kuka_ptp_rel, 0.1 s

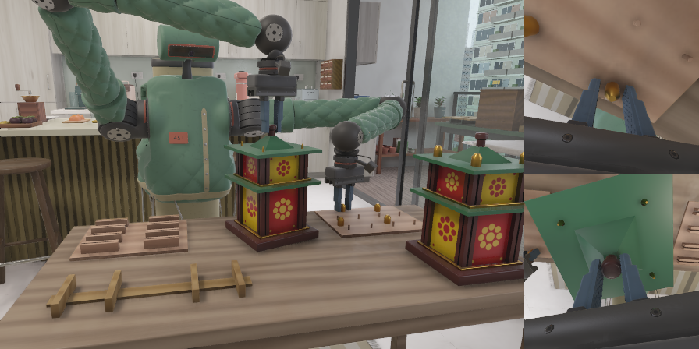R joints 130 12 -110 101 -53 75 64, 635 154 1031, 0 0 -100, 24 -97 0, 22. L joints 114 80 -118 133 89 -84 -115, 537 408 783, 0 0 -100, 24 -97 0, 29. Torso joints 459. Camera 1490 -108 1115, -94 26 -22, 27 96 1

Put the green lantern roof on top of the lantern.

R: GRIP(40.1)
L: GRIP(0.0)
